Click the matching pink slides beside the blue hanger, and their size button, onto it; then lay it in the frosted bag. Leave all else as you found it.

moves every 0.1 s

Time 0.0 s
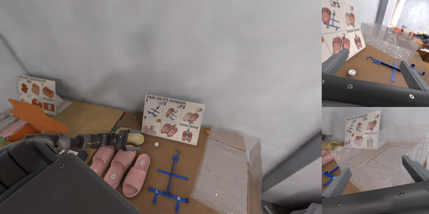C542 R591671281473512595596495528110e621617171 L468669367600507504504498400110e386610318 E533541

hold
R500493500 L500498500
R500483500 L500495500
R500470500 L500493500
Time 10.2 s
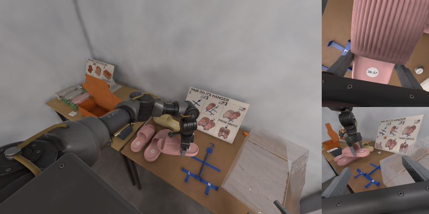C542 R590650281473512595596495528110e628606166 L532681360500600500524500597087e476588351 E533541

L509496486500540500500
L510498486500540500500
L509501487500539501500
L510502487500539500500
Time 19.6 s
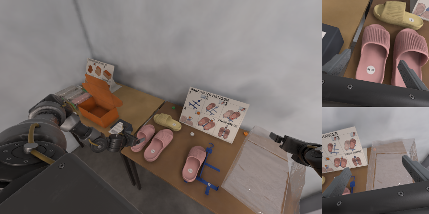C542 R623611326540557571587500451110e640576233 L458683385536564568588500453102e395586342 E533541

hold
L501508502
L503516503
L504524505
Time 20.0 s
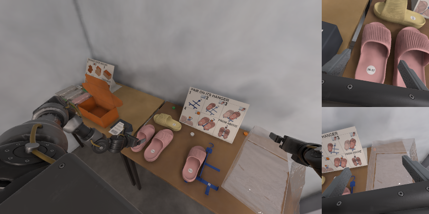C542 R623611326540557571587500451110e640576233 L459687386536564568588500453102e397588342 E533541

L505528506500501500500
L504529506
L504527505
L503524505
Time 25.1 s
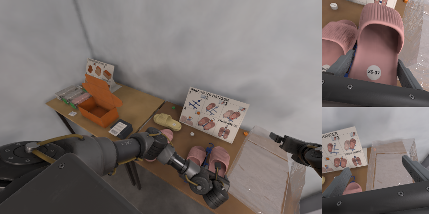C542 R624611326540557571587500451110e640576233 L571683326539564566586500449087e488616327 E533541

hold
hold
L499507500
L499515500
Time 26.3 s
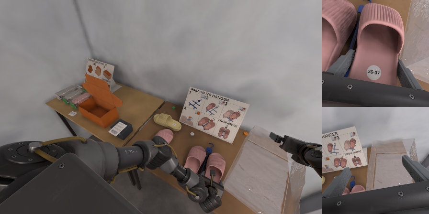C542 R624611326540557571587500451110e640576233 L571702326540564566585500448087e492620319 E533541

L500510500
L500507499
L499504499
hold
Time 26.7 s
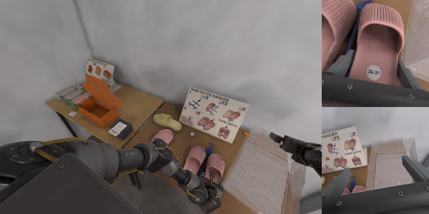C542 R624611326540557571587500451110e640576233 L571704326540564566586500448087e493621316 E533541

hold
hold
L500504501
L501507502
L501509502
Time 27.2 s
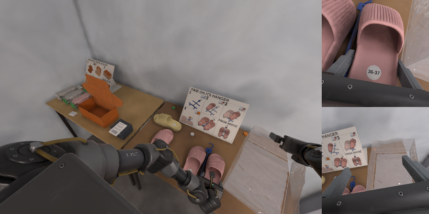C542 R624611326540557572587500451110e641576234 L571705327540563567586500449087e494622316 E533541

L501512503
hold
L501511503
L501506502
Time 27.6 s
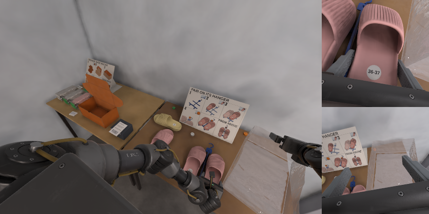C542 R624611326540557572587500451110e641576234 L572705327540563567586500449087e495622316 E533541

L500501501
L500496500
L499491500
L499491499
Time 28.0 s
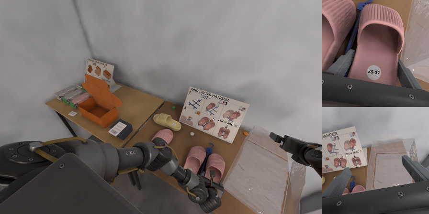C542 R623611326540558571587500451110e640576233 L570703326540564566586500448087e492621317 E533541

hold
hold
hold
hold
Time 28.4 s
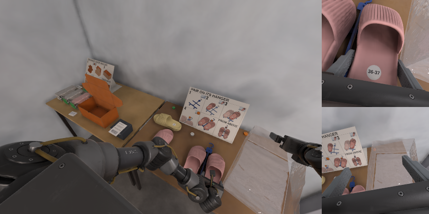C542 R624611326540557571587500451110e640576233 L570702326540564565586500448087e492621318 E533541

hold
hold
L499501500
L500504500
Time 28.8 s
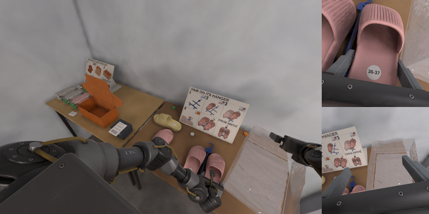C542 R624611326540557571587500451110e640576233 L571703326540564565586500448087e493621318 E533541

L500505500
L500505500500500500510
L500503499500500500504
L499502499
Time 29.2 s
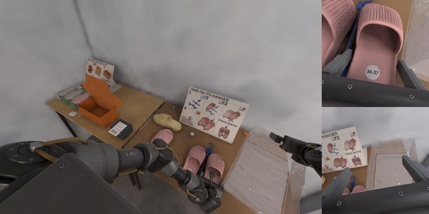C542 R624611326540557571587500451110e640576233 L571704326540564566586499448095e493621316 E533541

hold
hold
hold
L499490498
L497479496
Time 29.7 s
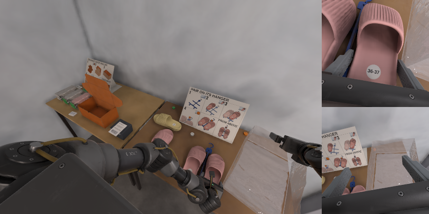C542 R623611326540557571587500451110e640576233 L570703326540564566586500448091e493621317 E533541

L496468494
L495461493
L496456493500500501500
L496454494
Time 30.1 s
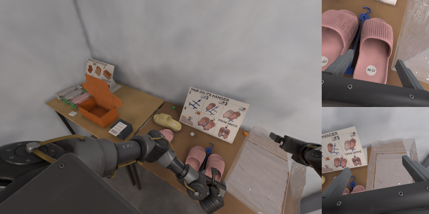C542 R624611326540557571587500451110e640576233 L569688323540565565586500448091e489617325 E533541

L496454498
L495455502
L493456510501500499500
L490457518501501499500
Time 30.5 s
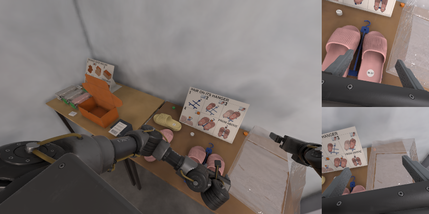C542 R623611326540557571587500451110e640576233 L566669324540564565585500448091e483616331 E533541

L486458528
L482460534501501499500
L478461540502501499500
L477461544502502499500
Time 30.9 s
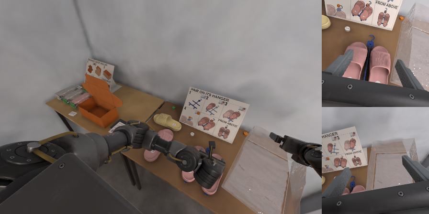C542 R624611326540557571587500451110e640576233 L560652337542563565584500446091e469615338 E533541

L476462545502502499500e456504507
L477462545502502499500e459511498
L478461545502502499500
L479461545502502499500
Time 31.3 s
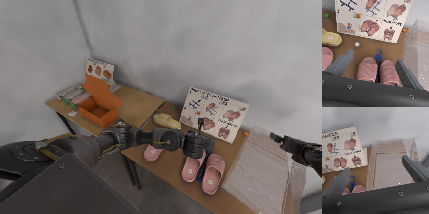C542 R624611326540557571587500451110e640576233 L550637355545562565582500443091e452621335 E533541

L479460546502501498500
L479461546502501498500
L478461546503501499500
L478464544503501499500
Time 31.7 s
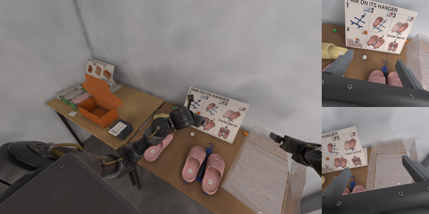C542 R624611326540557571587500451110e641576233 L542621374548559565581500441091e460636314 E533541

L479470535
L482478524501500499500e545494483
L488487513e525494493
Le507497499
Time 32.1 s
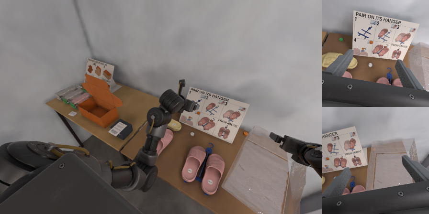C542 R623611326540557571587500451110e640576233 L534611384549558565580499440091e479636305 E533541

hold
L499500500
hold
B501500502
